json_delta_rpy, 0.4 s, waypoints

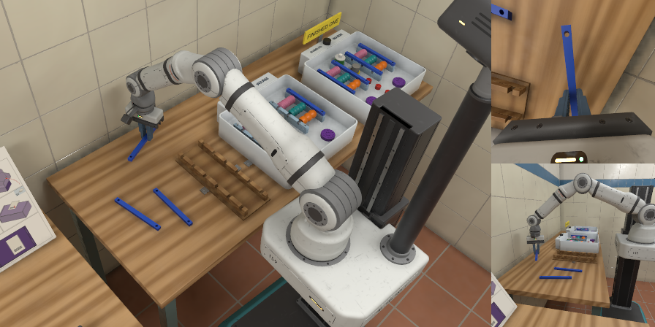R 151 -670 62, 0 0 -100, 47 -88 0, 13. Base. Camera 712 370 1255, -47 -47 -75, -76 65 7

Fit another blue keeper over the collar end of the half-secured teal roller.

{"arm": {"position": {"x": -120.3, "y": 47.4, "z": 64.1}, "rotation": {"roll": 0.3, "pitch": -0.4, "yaw": 17.5}, "grip": 0.00}, "base": {"forward": 0.2, "left": 0.0, "turn_left": 0.0}}
